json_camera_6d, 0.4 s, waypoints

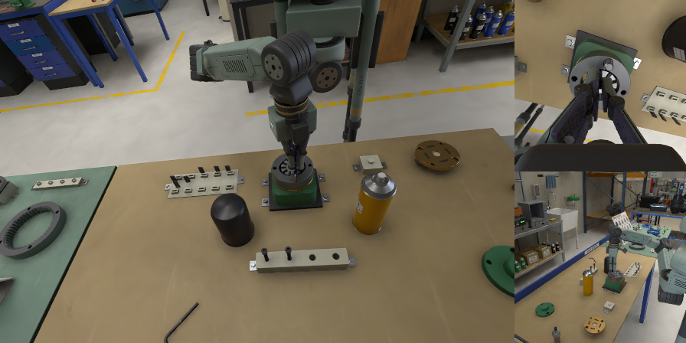R 87 -27 611, 15 64 75, -95 31 -8, 3. Base. Camera 600, -15 -65 -75
{"arm": {"position": [0.087, -0.027, 0.611], "rotation": [0.285, 0.699, -0.655, -0.947, 0.310, -0.081], "gripper": 0.003}, "base": [0.000, 0.000, 0.000]}

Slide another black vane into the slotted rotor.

{"arm": {"position": [0.088, -0.025, 0.613], "rotation": [0.285, 0.699, -0.656, -0.947, 0.311, -0.080], "gripper": 0.000}, "base": [0.000, 0.000, 0.000]}
